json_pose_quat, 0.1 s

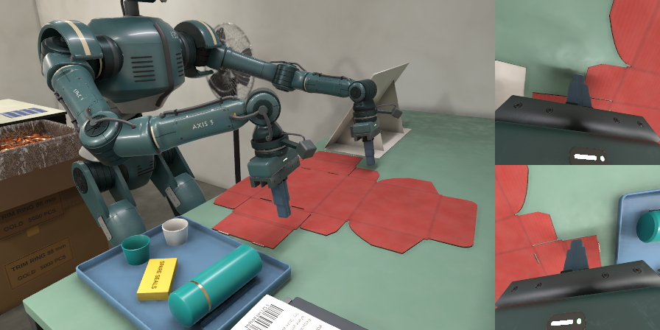R 606 -134 68, 17 7 -98, 6 -100 -6, 0. L 613 347 24, 21 -4 -98, 7 -100 6, 0. Base. Camera 934 -671 401, -57 74 -35, 80 60 -3
{"right": {"position": [0.606, -0.134, 0.068], "rotation": [0.033, -0.995, -0.026, -0.088], "gripper": 0.000}, "left": {"position": [0.613, 0.347, 0.024], "rotation": [0.025, 0.993, 0.038, 0.106], "gripper": 0.000}, "base": [0.000, 0.000, 0.000]}

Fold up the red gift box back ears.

{"right": {"position": [0.638, -0.105, 0.047], "rotation": [0.037, -0.994, -0.026, -0.100]}, "left": {"position": [0.613, 0.347, 0.018]}}
